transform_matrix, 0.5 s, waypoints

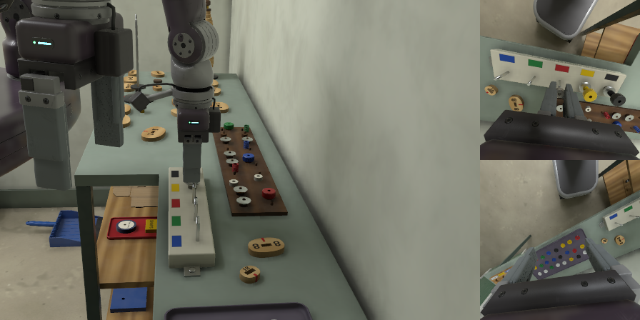R 353 -216 264, 0 0 -100, 0 100 0, 94. L 350 143 87, 0 0 -100, -33 94 0, 17. Base. Camera 572 -602 442, -17 91 -39, 98 20 5
right matrix: -1.000 0.000 -0.002 0.353 0.000 1.000 0.001 -0.216 0.002 0.001 -1.000 0.264; gripper: 0.094
left matrix: -0.944 -0.331 -0.003 0.350 -0.331 0.944 0.003 0.143 0.002 0.004 -1.000 0.087; gripper: 0.017
base: 0.000 0.000 0.000

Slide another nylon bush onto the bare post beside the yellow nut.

right matrix: -1.000 0.000 -0.003 0.353 0.000 1.000 0.001 -0.216 0.003 0.001 -1.000 0.264
left matrix: -0.944 -0.331 -0.003 0.350 -0.331 0.944 0.004 0.144 0.002 0.004 -1.000 0.070; gripper: 0.012
